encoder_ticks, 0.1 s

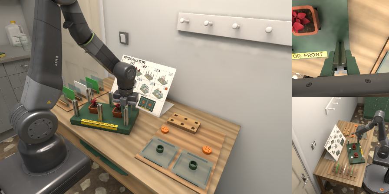R joints 5 28 110 0 42 -29, 416 -97 105, 0 0 -100, 40 -91 0, 20. Torso joints 488. Base. Camera -89 -568 600, 71 50 -50, 60 -80 4
2106,2371,3298,2051,2522,1717,20,488,0,0,2048

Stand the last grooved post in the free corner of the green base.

2106,2378,3301,2050,2513,1716,0,488,0,0,2048
